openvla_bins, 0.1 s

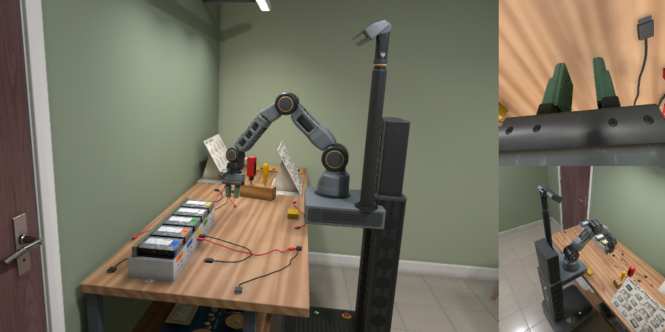R -80 136 1784, -8 100 3, -94 -9 33, 28. Base. Camera 598, 3 -98 -20

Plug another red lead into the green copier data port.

129 124 149 129 110 124 76 128 128 128
